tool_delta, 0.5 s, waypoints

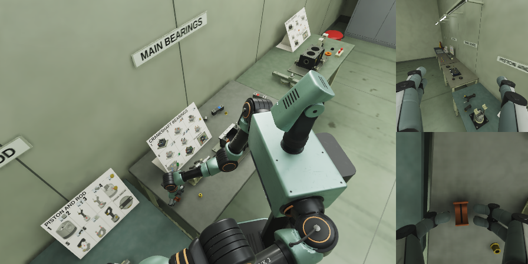R -213 1297 579, 3 100 4, 46 -5 89, 36, tips 0 -27 129, 12 26 131, -12 26 131. L -193 438 -2, -90 17 -40, -39 6 92, 126, tips 0 75 145, 12 -74 147, -12 -74 147. Base. Camera 1315, -5 77 64, 100 7 0

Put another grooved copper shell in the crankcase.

R500499517499500500501t500500500i500500500m500500500 L500500500500500500500 B500500500
